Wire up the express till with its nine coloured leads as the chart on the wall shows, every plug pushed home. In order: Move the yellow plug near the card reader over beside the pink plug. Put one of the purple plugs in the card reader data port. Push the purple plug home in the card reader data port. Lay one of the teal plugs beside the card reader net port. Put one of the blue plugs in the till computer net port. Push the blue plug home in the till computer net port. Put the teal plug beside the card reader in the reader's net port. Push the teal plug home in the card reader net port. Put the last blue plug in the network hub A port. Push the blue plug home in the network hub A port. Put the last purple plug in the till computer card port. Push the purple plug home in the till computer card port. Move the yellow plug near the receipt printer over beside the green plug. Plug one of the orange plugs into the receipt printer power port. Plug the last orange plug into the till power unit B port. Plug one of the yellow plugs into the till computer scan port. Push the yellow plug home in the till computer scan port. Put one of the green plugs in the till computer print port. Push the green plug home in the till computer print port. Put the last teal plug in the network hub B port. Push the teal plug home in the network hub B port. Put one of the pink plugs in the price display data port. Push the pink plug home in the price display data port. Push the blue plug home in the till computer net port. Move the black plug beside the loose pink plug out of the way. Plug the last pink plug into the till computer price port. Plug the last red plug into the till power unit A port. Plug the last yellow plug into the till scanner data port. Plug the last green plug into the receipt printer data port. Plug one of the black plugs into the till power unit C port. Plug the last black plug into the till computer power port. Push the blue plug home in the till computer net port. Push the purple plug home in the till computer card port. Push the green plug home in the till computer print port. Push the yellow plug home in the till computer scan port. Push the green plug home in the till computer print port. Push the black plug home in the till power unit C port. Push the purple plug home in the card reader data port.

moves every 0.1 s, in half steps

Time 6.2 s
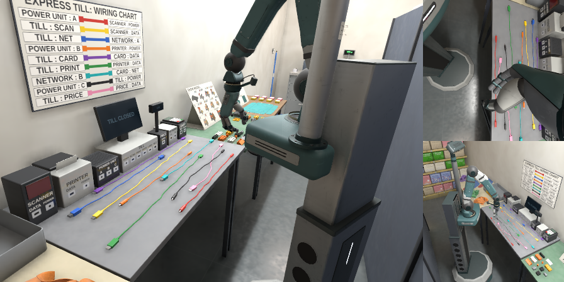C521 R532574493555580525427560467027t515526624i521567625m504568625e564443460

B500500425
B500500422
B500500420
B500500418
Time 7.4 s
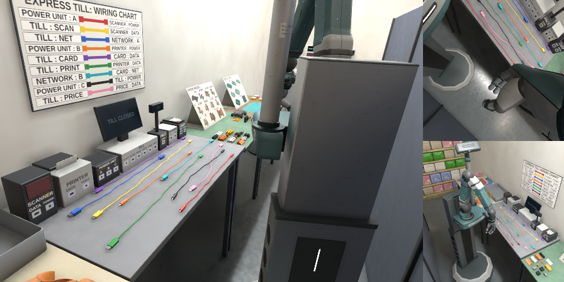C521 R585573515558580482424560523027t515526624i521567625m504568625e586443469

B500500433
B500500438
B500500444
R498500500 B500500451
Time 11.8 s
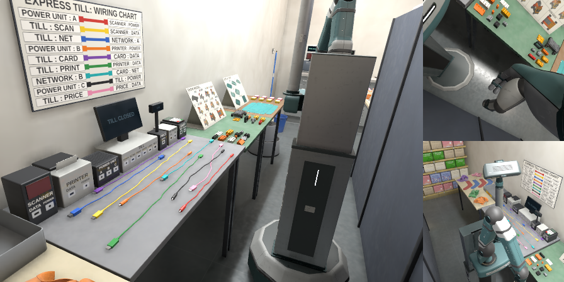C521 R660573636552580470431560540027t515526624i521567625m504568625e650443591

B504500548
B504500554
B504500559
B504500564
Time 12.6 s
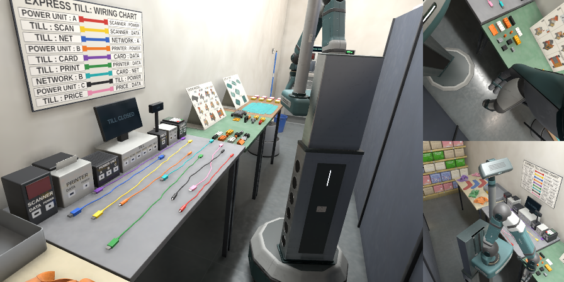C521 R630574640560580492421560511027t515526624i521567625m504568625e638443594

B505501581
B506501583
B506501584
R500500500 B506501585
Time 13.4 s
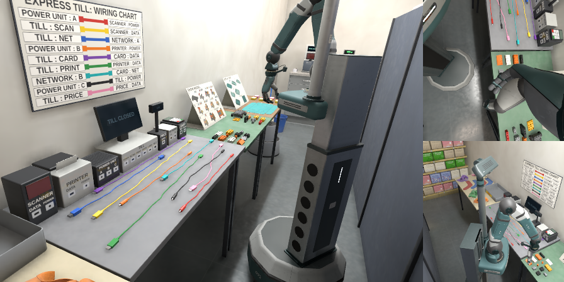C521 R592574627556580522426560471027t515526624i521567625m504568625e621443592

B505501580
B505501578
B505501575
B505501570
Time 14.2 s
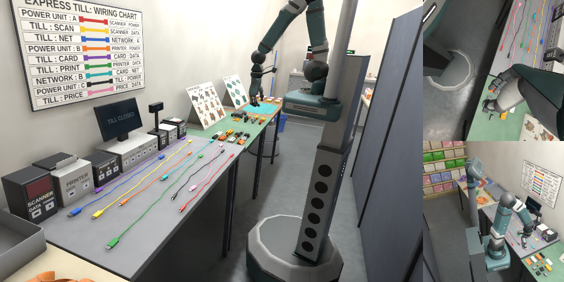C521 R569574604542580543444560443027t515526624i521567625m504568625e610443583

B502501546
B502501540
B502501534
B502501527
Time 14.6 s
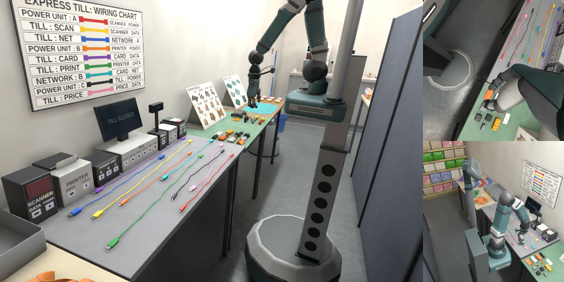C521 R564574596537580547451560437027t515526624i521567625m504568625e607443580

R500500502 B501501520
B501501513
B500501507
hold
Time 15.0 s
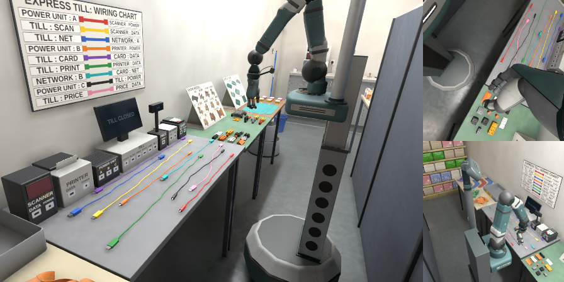C521 R562574592535580549454560435027t515526624i521567625m504568625e606443579

hold
hold
hold
R480510501 B500500500
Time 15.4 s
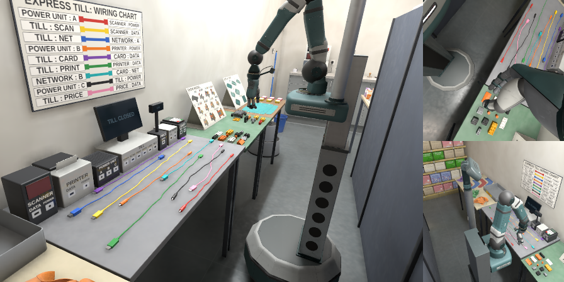C521 R563574592535580549454560435027t515526624i521567625m504568625e606443579

R455522501500498500500
R428534500500496500500
R409542500500494500500
R401546500500494500500
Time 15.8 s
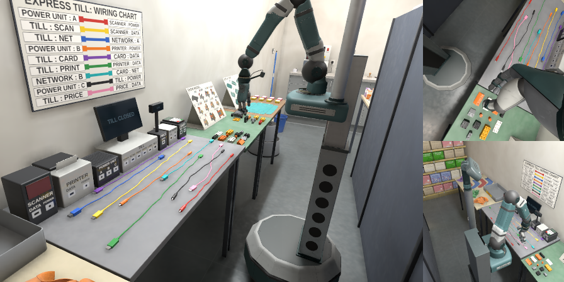C521 R549580593534580550456560433027t515526624i521567625m504568625e591449581

R397548501500494502500
R397550499500494502500
R397550499500494502500
R397550499500494502500
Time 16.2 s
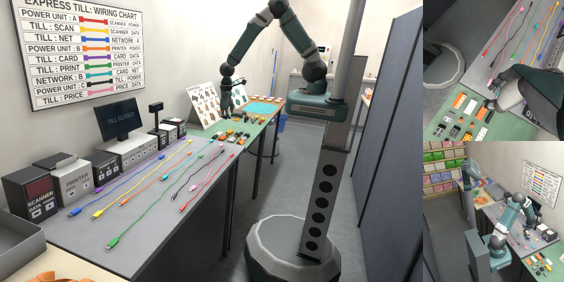C521 R526591593532580551459561432027t515526624i521567625m504568625e571461582

R395548501500494502500
R395548501500494502500
R395548501500494502500
R397550499500494502500
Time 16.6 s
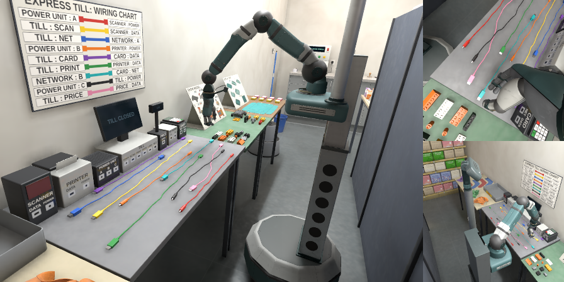C521 R504601593530580553462561430027t515526624i521567625m504568625e556477582

R397550499500494502500
R399546500500494502500
R402544502500494502500
R406542503
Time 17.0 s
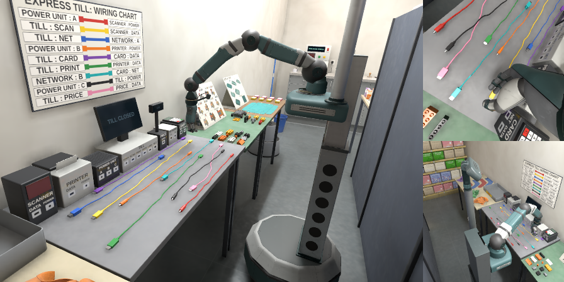C521 R482612593528580554465561429027t515526624i521567625m504568625e545499582

R412538503500496502500
R429528503
R449520502500496502500
R474510502
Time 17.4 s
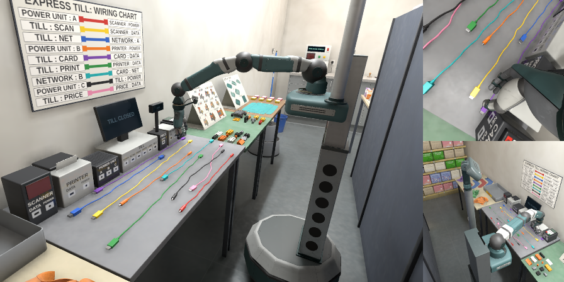C521 R467618594527580554466561428027t515526624i521567625m504568625e540523582

hold
R498498500500500502500
R500500500
hold
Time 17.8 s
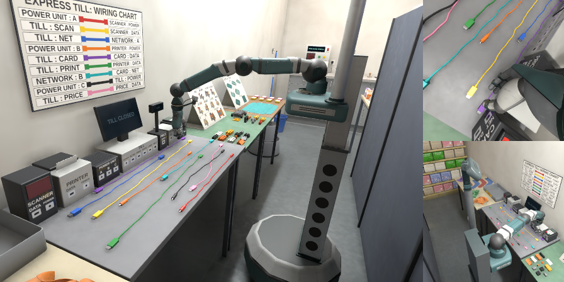C521 R466619594526580554466560428027t515526624i521567625m504568625e540525582

Rt507507500i500493500m500493500
Rt521527493i499480495m501476488
Ri499479494m501476486
Rt517520493m500477484
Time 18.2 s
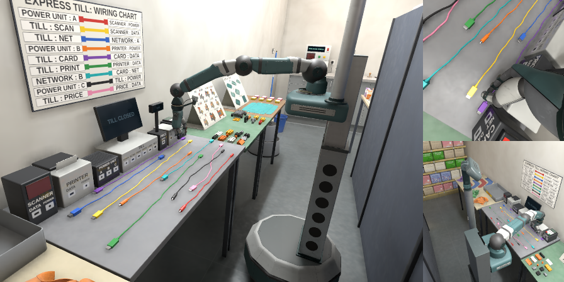C521 R466619594526580555466560428000t532545621i520551622m505548616e540525582

Rt513508495m500481481
Rt511503497m500485482
Rt510501497m501491484
Rt509501497m500497488
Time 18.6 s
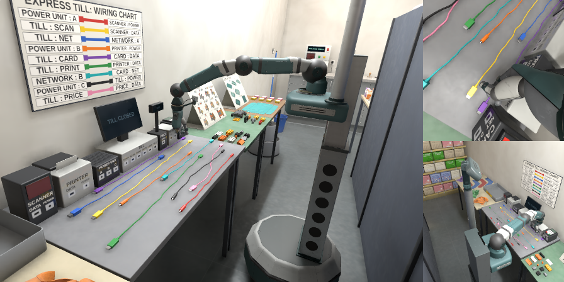C521 R466619594526580555466560428000t545552616i520545619m505530597e540525582

Rt508501497m500500490
Rm500501491
Rt502500499m500502492
Rm500503492
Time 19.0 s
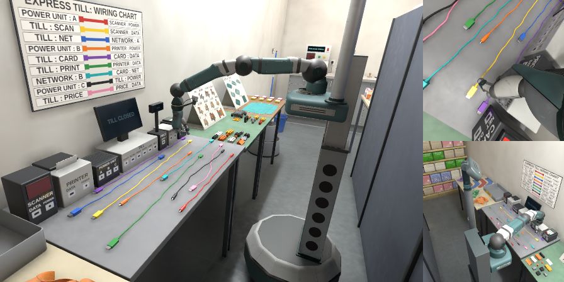C521 R466619594526580555466560428000t554553613i520545619m505530583e540525582

Rm500503492
R502502501t500498501m500501498
R509514510500498500500m500501498
R517526518m500501498
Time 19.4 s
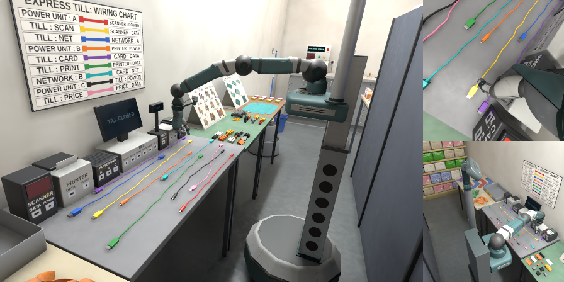C521 R467620595525580555467560428000t554552614i520545619m505532577e540525582

R522536521500496500500m500501498
R522540521m500501498
R516538515500496500500t500499500m500501498
R508532508
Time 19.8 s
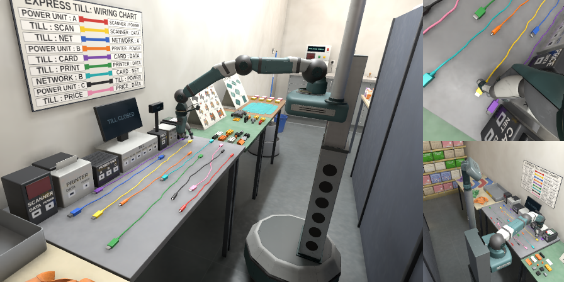C521 R471628599524580555469560427000t554551614i520545619m505534574e541525585

R503526503m500501498
R502520501t500501500m500501498
Rm500501498
R500502500m500501499
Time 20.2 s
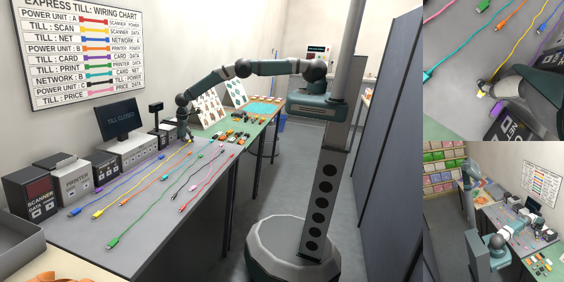C521 R471632599524580555469560427000t554551614i520545619m505535572e541528585

Rt500499500m500502499
Rt500499500m500501499
hold
R500502500
Rt500501500
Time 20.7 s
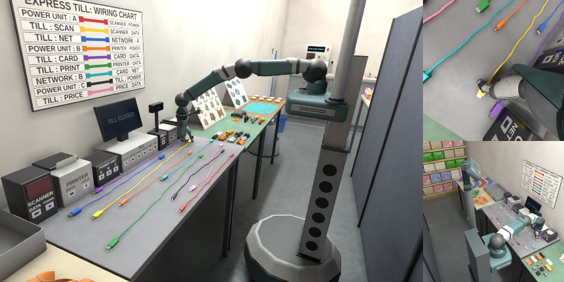C521 R471633599524580555469560427000t554551614i520545619m505536570e541529585

R500502500
hold
hold
Rt500499500
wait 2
R500502500t500501500
Rt500501500
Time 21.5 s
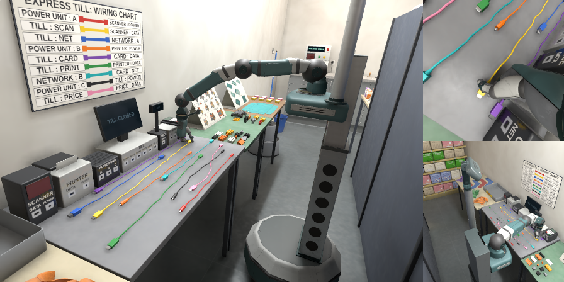C521 R471633599524580555469560427000t554551614i520545619m505536570e541529585

hold
Rt500499500
Rt500499500
hold
R500502502t500501500
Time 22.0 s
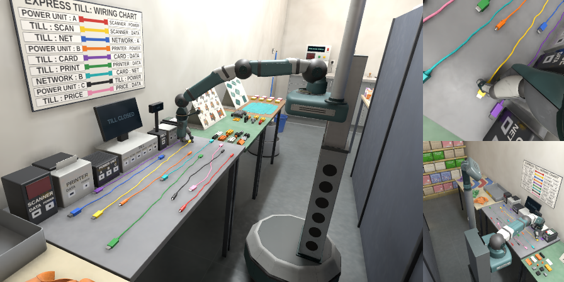C521 R471633599524580555469560427000t554551614i520545619m505536570e541529585

Rt500501500
R500502500
Rt500497501
Rt501495501
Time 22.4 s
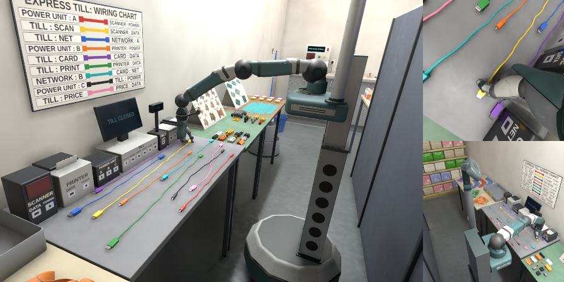C521 R471633599524580555469560427000t554551614i520545619m505536570e541530585

hold
hold
Rt500502499i501501501
R500502500t500504499i501502501
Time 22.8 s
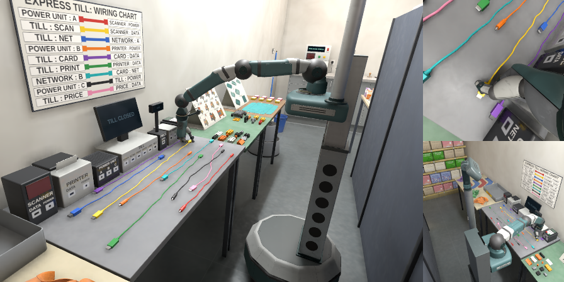C521 R471633599524580555469560427000t555546615i520545619m505536570e541530585

Rt499505499i501502502
Ri501503502
Rt500501500i500504502
Rt500499500i500505502
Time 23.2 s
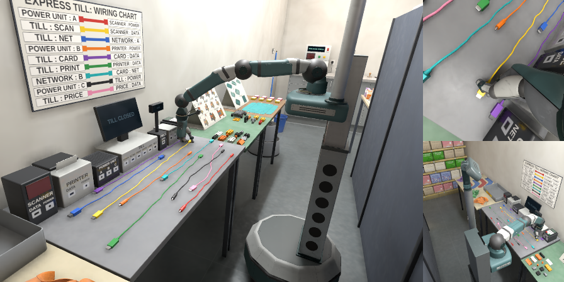C521 R471633599524580555469560427000t555550614i521544620m505536570e541530585

Rt500496501
R500504502t501495501i500504501
Rt500499500
Rt500503499i500504501
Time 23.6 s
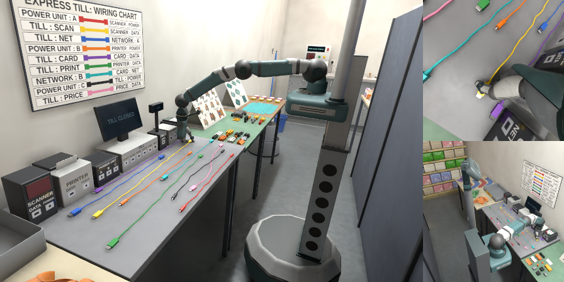C521 R471633599524580555469560427000t555546615i520545619m505536570e541530585

Rt499505499i500505502
R500504500
Ri500504502
Rt500499500i500503502
R500500500t500497501i501501502
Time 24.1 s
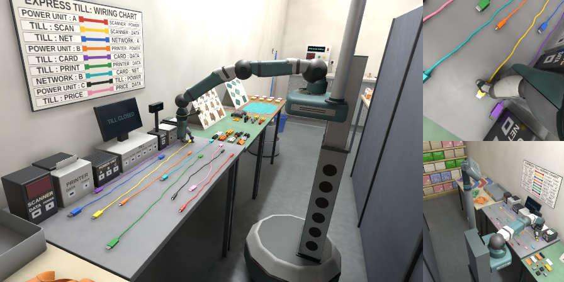C521 R471633599524580555469560427000t555549615i520545619m505536570e541530585

R500498500t501495501i501501501
R502498500t500499500i501501501
R504500499t500502500
R504500499t500504499i500501500
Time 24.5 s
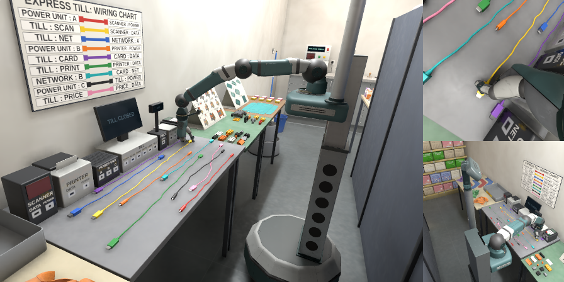C521 R472633599524580555469560427000t555547615i521545620m505536570e541529585

Rt500504499
Rt500502500
hold
Rt491499503i499500500
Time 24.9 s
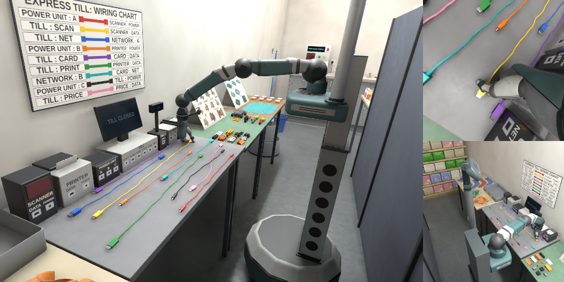C521 R472633599524580555469560427000t555550615i521546620m505536570e541528585

Rt491498503
Rt491496504i499499500
Rt491495504
Rt491495504
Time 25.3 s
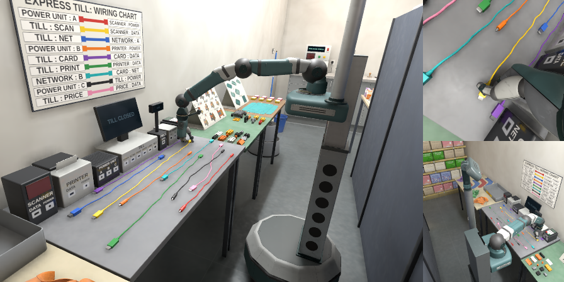C521 R472633599524580555469560427000t548546618i520545620m505536570e541528585

Rt491495504
Rt490495503i501501500
hold
Rt490500502i501502500
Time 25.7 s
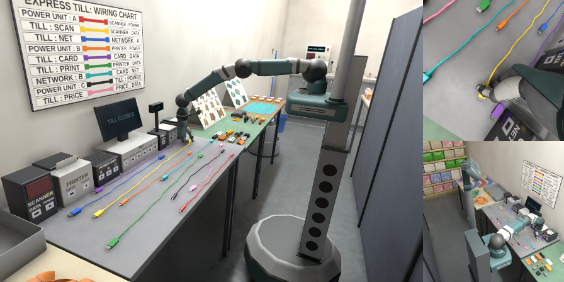C521 R472633599524580555469560427000t548541619i520545620m505536570e541528585

hold
hold
hold
R500500500
R500490500
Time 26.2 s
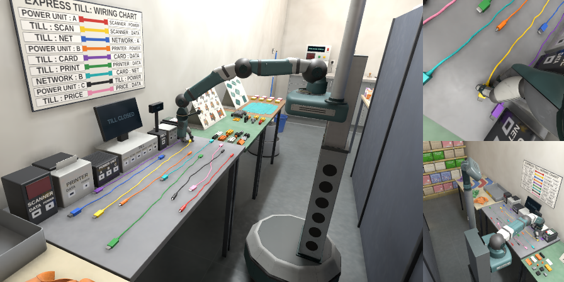C521 R472633599524580555469560427000t548542619i520546619m505536570e541528585

R500478500
R500472500
R502474501
R500482502
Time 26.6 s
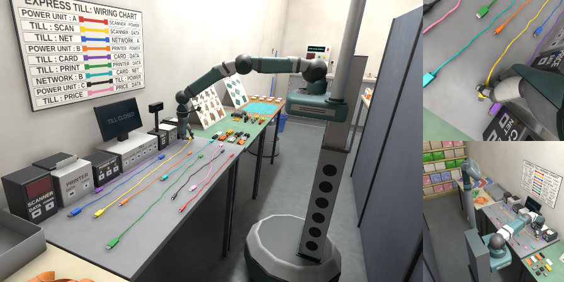C521 R472628599524580555469560427000t547542619i521548620m505536570e541523585

R500494500
hold
hold
R506480499500504500500
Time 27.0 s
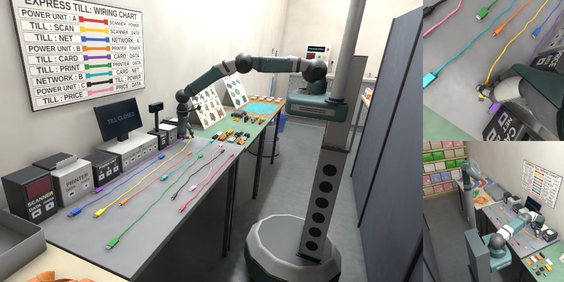C521 R472627599524580555469560427000t547541620i521548620m505536570e541522585

R514456497500506502500
R521438493500510502500
R524430490500512500500
R532432488500516498500
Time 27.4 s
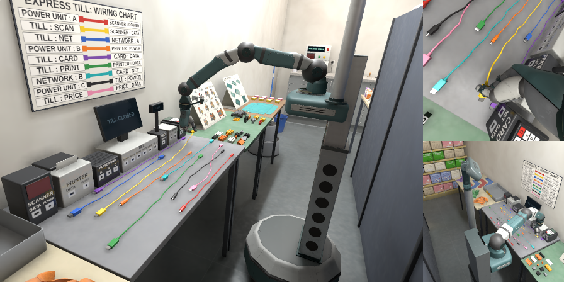C521 R476615598526580554463560429000t547541620i521548620m505536570e543507584

R540442488500518498500
R552458485500522498500
R561474481500526500500
R571488478500530500500
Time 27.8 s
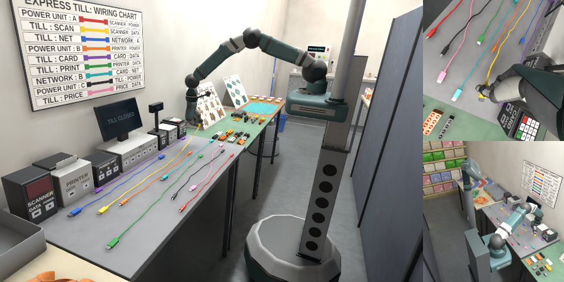C521 R487606594535580549452560436000t547541620i521548620m505536570e548491583

R577498477500532498500
R571504478500530498500
R561510481500528500500
R548524484500524500500
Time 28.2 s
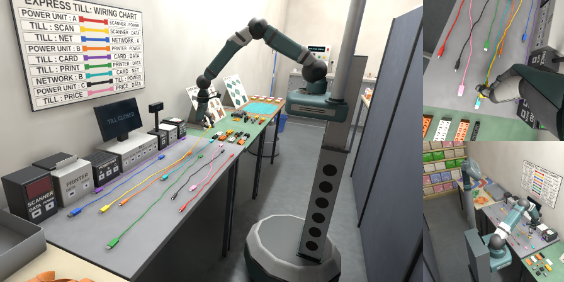C521 R502607589545580540439560448000t547541620i521548620m505536570e553482581

R536542487500520498500
R518556491500514498500
R501562496500508500500
R493564498500504500500
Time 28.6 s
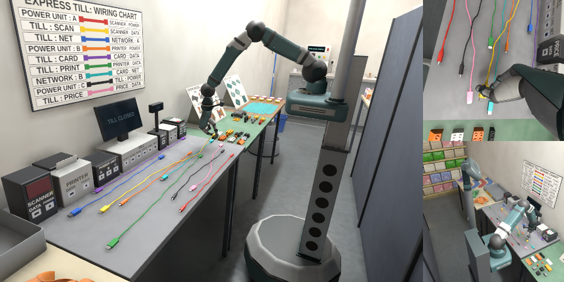C521 R507618586549580534434560455000t547541620i521548620m505536570e550487581

R491564498500504500500
R491554498
R496542499
R500532500
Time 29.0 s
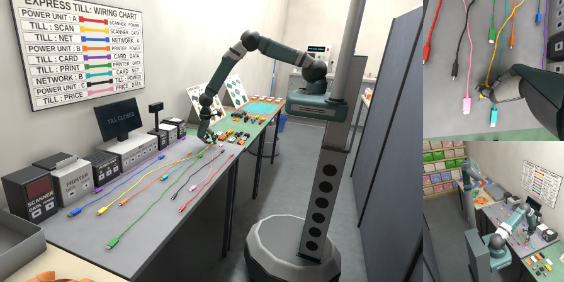C521 R505629586550580533434560456000t547541620i521548620m505536570e546497581

R500526500
R500516500
hold
hold
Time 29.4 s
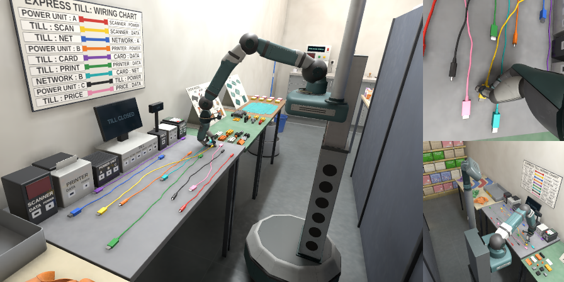C521 R505633586550580533433560456000t547540620i521548620m505536570e545500581

Rt501504499
hold
hold
Rt501501500i500501500
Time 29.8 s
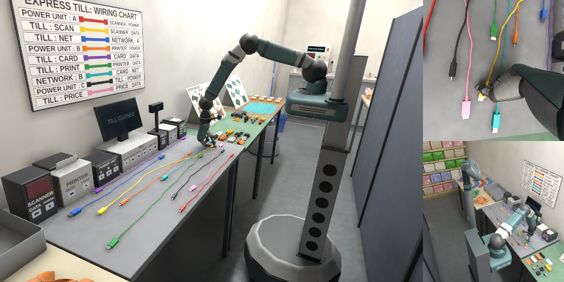C521 R505633586550580533433560456000t550542619i521547620m505536570e545500581

Rt501499500
Rt502498500i500502501
hold
Rt503502499i500501500
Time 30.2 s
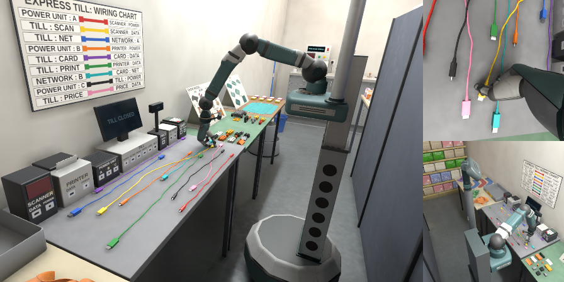C521 R505633586550580533433560456000t552541619i521547620m505536570e545500581

hold
Rt503503498
Rt503501498
Rt503501498
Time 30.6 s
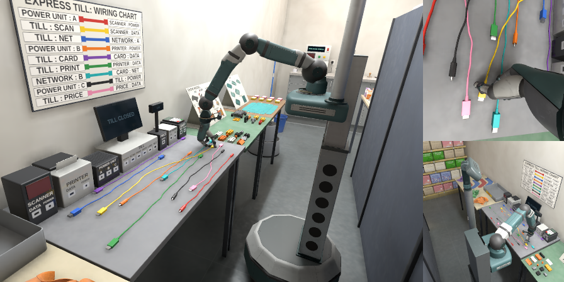C521 R505633586550580533433560456000t555543617i521547619m505536570e545500581

R500498500t506501497
R500482500
R500466500
R497460503500492500500
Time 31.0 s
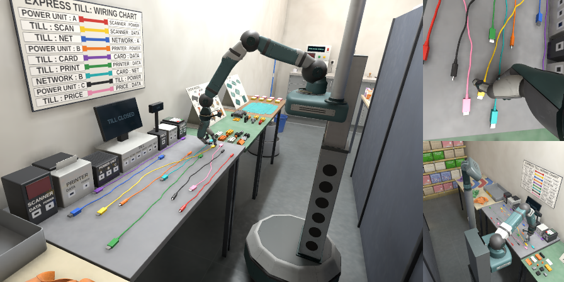C521 R505629586550580533433560456000t561544614i521548619m505536570e546497581

R489460505500478500500
R477452506500458500500
R469444508500442500500
R468448510500430500500
